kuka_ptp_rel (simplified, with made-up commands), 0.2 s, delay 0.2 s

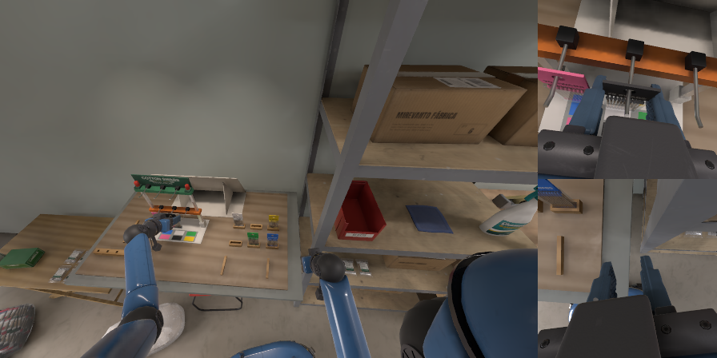R joints 2 -23 134 -1 -82 0, 388 -231 940, 48 -3 -88, -5 -100 1, 31. L joints 19 24 67 34 -52 -47, 716 329 915, 73 -22 -64, -29 -96 0, 49. Torso joints 743. Base. Head -12 44. Camera 111 -16 1673, 71 -15 -69, -20 -98 0

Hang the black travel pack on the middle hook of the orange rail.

R: PTP_REL {A1 0.05, A2 0.07, A3 -0.07, A4 0.03, A5 -0.02, A6 -0.05}
L: PTP_REL {A1 -0.06, A2 -0.03, A3 0.08, A4 -0.09, A5 -0.01, A6 0.11}
L: GRIP(39.3)
